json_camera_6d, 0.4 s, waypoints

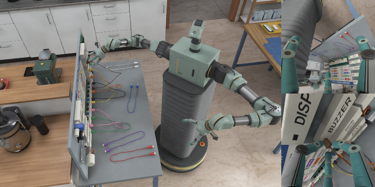R -393 -253 1826, -76 51 41, 64 46 62, 27, tips 0 -22 149, 18 11 146, -18 10 147. L 319 225 1404, -37 32 87, -21 88 -42, 142, tips 0 82 147, 71 -41 147, -71 -41 147. Base. Camera 1491, -4 -67 -74
{"right": {"position": [-0.393, -0.253, 1.826], "rotation": [-0.128, -0.727, 0.675, 0.640, 0.459, 0.616], "gripper": 0.027, "thumb": [0.000, -0.022, 0.149], "index": [0.018, 0.011, 0.146], "middle": [-0.018, 0.010, 0.147]}, "left": {"position": [0.319, 0.225, 1.404], "rotation": [0.902, 0.343, 0.261, -0.214, 0.882, -0.420], "gripper": 0.142, "thumb": [0.000, 0.082, 0.147], "index": [0.071, -0.041, 0.147], "middle": [-0.071, -0.041, 0.147]}, "base": [0.000, 0.000, 0.000]}

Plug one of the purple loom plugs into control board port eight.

{"right": {"position": [-0.322, -0.151, 1.742], "rotation": [-0.105, -0.431, 0.896, 0.712, 0.597, 0.370], "gripper": 0.024, "thumb": [0.000, -0.017, 0.146], "index": [0.018, 0.011, 0.146], "middle": [-0.018, 0.010, 0.147]}, "left": {"position": [0.319, 0.225, 1.404], "rotation": [0.901, 0.344, 0.262, -0.214, 0.882, -0.421], "gripper": 0.142, "thumb": [0.000, 0.082, 0.147], "index": [0.071, -0.041, 0.147], "middle": [-0.071, -0.041, 0.147]}, "base": [0.000, 0.000, 0.000]}
